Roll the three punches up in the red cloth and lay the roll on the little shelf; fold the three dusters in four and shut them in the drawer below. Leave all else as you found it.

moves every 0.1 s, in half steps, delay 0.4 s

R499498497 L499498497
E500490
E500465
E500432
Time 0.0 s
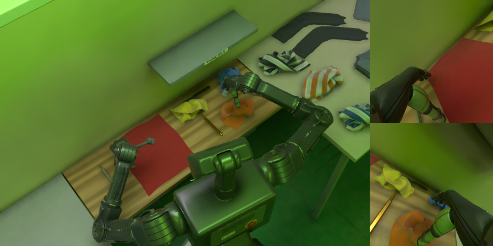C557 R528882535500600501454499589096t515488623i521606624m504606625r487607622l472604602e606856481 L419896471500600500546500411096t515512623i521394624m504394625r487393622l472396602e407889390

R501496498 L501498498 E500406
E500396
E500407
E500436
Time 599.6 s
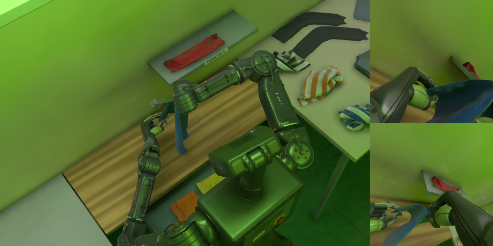C557 R477825488498599517490483598000t514541626i525548625m507551626r490543556l478542551e547788492 L457857491561512578579500438005t515467624i524449625m506445626r490460566l479461560e433876368

Lt500495500i499504499
Lt500493499i499503499
Li498504499m500504498
Lt501488496i498506498m499507496r500499498l500500498
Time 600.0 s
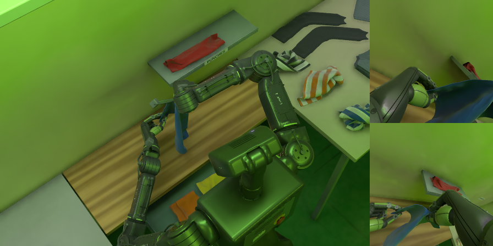C557 R477825488498599517490483598000t514541626i525548625m507551626r490543556l478542551e547788492 L457857491561512578579500438000t515464625i525450626m506451626r490460566l479461560e433876368

Lt501482494i497508497m499509495r500500497l501500497
Lt502481493i497508496r500500497
Li497508497m498509495r500500497l501499497
Lr500500497
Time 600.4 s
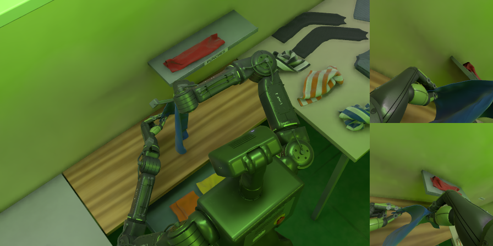C557 R477825488498599517490483598000t514541626i525548625m507551626r490543556l478542551e547788492 L457857491561512578579500438000t515463626i524452625m507451627r490460566l479461559e433876368

Lr500500497l500500498
Lr500500497l500500498
Ll500500498
Lr500499497l500499498
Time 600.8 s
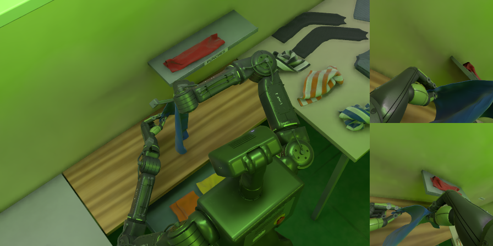C557 R477825488498599517490483598000t514541626i525548625m507551626r490543556l478542551e547788492 L457857491561512578579500438000t515463625i524452625m506452626r490460562l479460555e433876368

Ll500499498
hold
Lr500499499l500499499
hold
Lr499499499
Lr499499499
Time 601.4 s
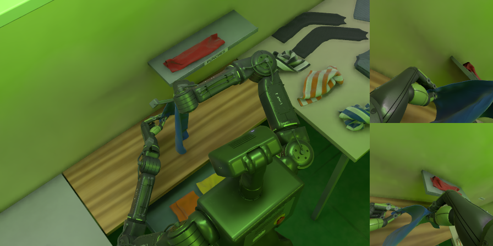C557 R477825488498599517490483598000t514541626i525548625m507551626r490543556l478542551e547788492 L457857491561512578579500438000t515463625i524452625m505452626r490458557l478459551e433876368

hold
Lr500499499
hold
hold
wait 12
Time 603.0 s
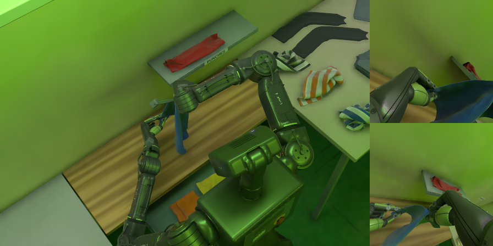C557 R477825488498599517490483598000t514541626i525548625m507551626r490543556l478542551e547788492 L457857491561512578579500438000t515463625i524452625m505452626r490457556l478459551e433876368

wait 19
R500500496501498498500 L498498492499502502500
R499502493501496498500e498490495 L493498487497504505500
R497504489501494498500e499484493 L488498480495504509500
R498504487502492497500e499484493 L486496476495504509500
R497508485500492496500e497486494 L485496473492504509500
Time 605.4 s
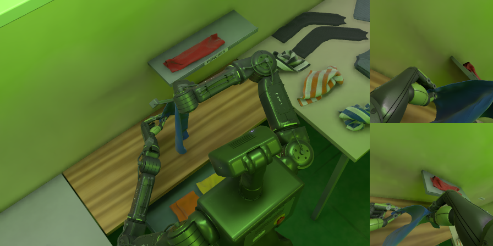C557 R477825488498599517490483598000t514541626i525548625m507551626r490543556l478542551e547788492 L457857490561512578579500438000t515463625i524452625m505452626r490457556l478459551e432876367

R497508485500490496500e497488494 L483498472491506511500
R496508486502490497500e497488494 L483496472491506511500
R498508487502490497500e498488492 L483496472491506511500
R499508486500490496500e496486491 L484494471491506511500e464452475
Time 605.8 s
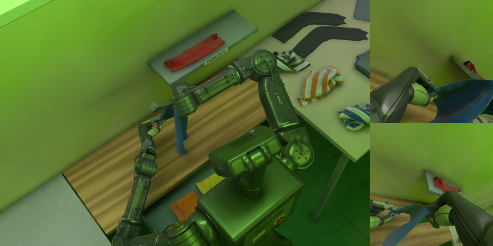C557 R477826486500598518484482597000t514541626i525548625m507551626r490543556l478542551e547785490 L455857486563519576577502436000t515463625i524452625m505452626r490457556l478459551e426870363

R497508485500490496500e495488493 L486494472493506512500e466452474
R496508486502490497500e493488492 L486494472494506510500
R496508486502490497500e493490492 L486496472492506509500
R498508487502490497500e494494494 L486494472491506511500
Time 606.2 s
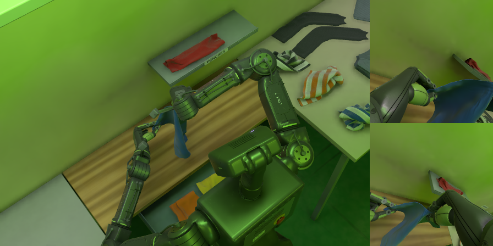C557 R476828484502598519477482596000t514541626i525548625m507551626r490543556l478542551e546782489 L451857480564529572574504433000t515463625i524452625m505452626r490457556l478459551e418861357

R499508486500490496500 L488492473491506511500
R499508486500490496500 L488492473491506511500
R496510486502490497500 L488492473491506511500
R496510486502490497500 L490492474491506511500
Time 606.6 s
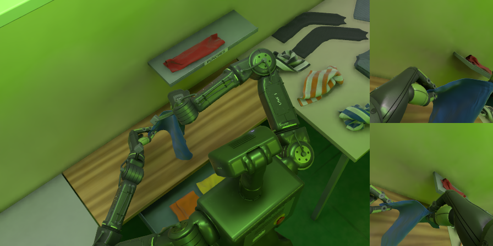C557 R474831481504598520469482593000t514541626i525548625m507551626r490543556l478542551e545780487 L447856474564537567571506430000t515463625i524452625m505452626r490457556l478459551e412852352

R499508486502490497500 L490492474491506511500
R499508486502490497500 L490490474491506511500
R498508487500490496500 L490490474491506511500
R498508487500490496500 L491492475491506511500
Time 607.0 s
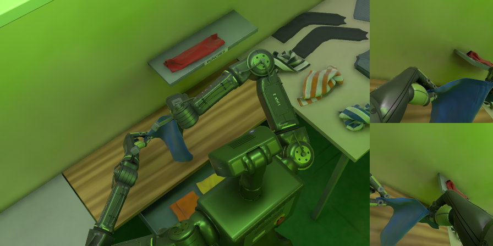C557 R473833478505597522462482591000t514541626i525548625m507551626r490543556l478542551e543780487 L444856468563547562567507426000t515463625i524452625m505452626r490457556l478459551e409843347

R498508487502490497500 L492492473493506512500
R499508486502490497500 L492490473491506511500
R499508486502490497500 L491488472491506511500
R498508487502490497500 L492488473491506511500
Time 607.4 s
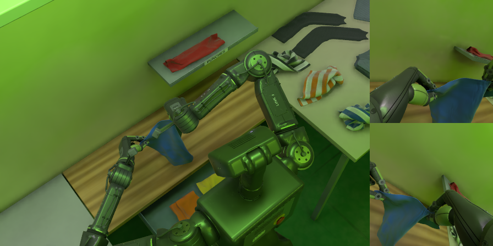C557 R472835475507597523455483587000t514541626i525548625m507552626r490543556l478542551e542781486 L441854462561555556564507423000t515463625i524452625m505452626r490457556l478459551e407836342

R498510487500490496500 L492490473491506511500
R498510487501490494500 L493488475491506511500
R498508487502490497500 L493486475492506509500
R499508486502490497500 L494486474491506511500
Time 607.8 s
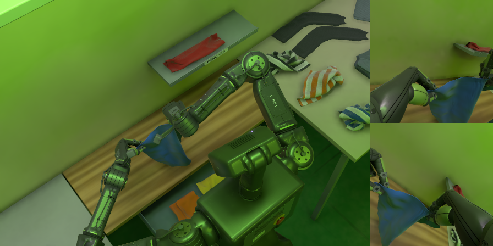C557 R471837472508597525448483583000t514541626i525547625m507552626r490543556l478542551e540781486 L438853456559564550560508420000t515463625i524452625m505452626r490457556l478459551e407830338

R499508486502490497500 L494486474493506512500
R496508486502490497500 L496486475491506511500
R496508486500490496500 L496486475491506511500
R498510487500490496500 L497486473491506511500
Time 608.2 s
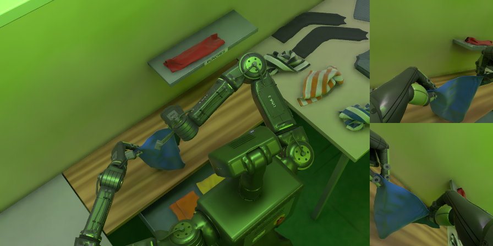C557 R470840470509596527441484579000t513541626i525547625m507552626r490543556l478542551e538782485 L436851450556571544556507417000t515463625i524452625m505452626r490457556l478459551e407826334

R498508487502490497500 L497486473491506511500
R499508486502490497500 L498484476492506509500
R499508486502490497500 L498484476492506509500
R498508487502492497500 L498486478492504509500
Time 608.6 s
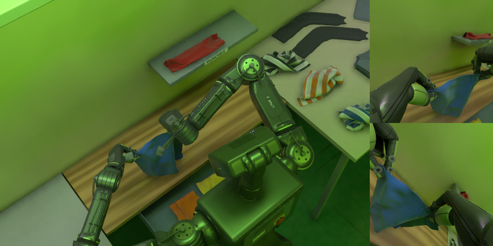C557 R469842467511595528435485574000t513541626i525547625m507552626r490543556l478542551e536783485 L434849444551578537552507415000t515463625i524452625m505452626r490457556l478459551e408823331

R499506490502492497500e492496493 L501486482494504510500
R499504493 L502488485496504507500
R501502494501496498500 L502492488495502504500
L503494495
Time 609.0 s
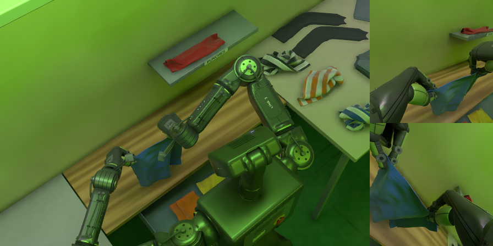C557 R468844464511595531429486569000t513541626i525547625m507552626r490543556l478542551e534783484 L433847439546583530548505412000t515463625i524452625m505452626r490457556l478459551e409821328

hold
hold
hold
hold
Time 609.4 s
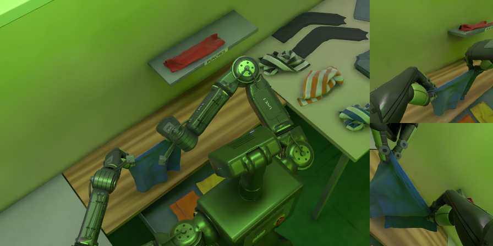C557 R467845462512594532426487566000t513541626i525547625m507552626r490543556l478542551e533783483 L432845436543586526546504411000t515463625i524452625m505452626r490457556l478459551e409820328

hold
hold
hold
hold
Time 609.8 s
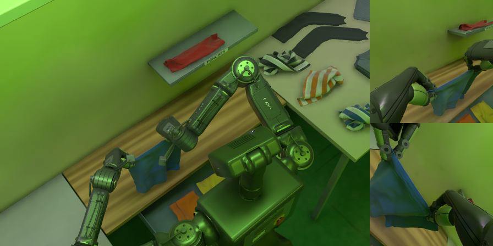C557 R467845463512594532426487566000t513541626i525547625m507552626r490543556l478542551e533783483 L432845436543586526546504411000t515463625i524452625m505452626r490457556l478459551e409820328

hold
hold
hold
hold
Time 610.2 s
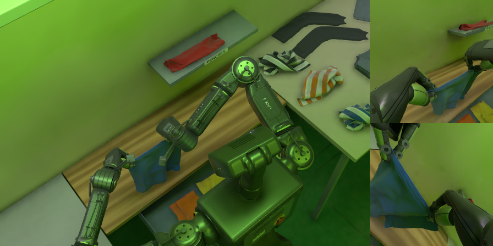C557 R467845463512594532426487566000t513541626i525547625m507552626r490543556l478542551e533783483 L432845436543586526546504411000t515463625i524452625m505452626r490457556l478459551e409820328

hold
hold
hold
hold
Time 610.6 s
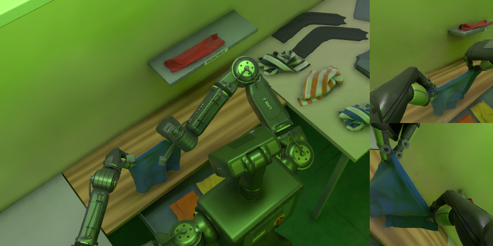C557 R467845463512594532426487566000t513541626i525547625m507552626r490543556l478542551e533783483 L432845436543586526546504411000t515463625i524452625m505452626r490457556l478459551e409820328

hold
hold
hold
R504496500503502499500 L503494499496500503500
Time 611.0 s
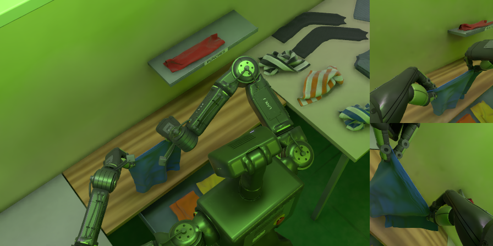C557 R467845463512594532426487566000t513541626i525547625m507552626r490543556l478542551e533783483 L432845436543586526546504411000t515463625i524452625m505452626r490457556l478459551e409820328

R504494497505504498500 L503492499489500503500
R505492496509506496500 L504492500484500505500
R506492494510508494500 L504492500478498506500
R508492491512510495500 L505492498478498506500
R510494490512510495500 L508492498478498506500
R512496486513508493500e475484467 L509494496478498506500
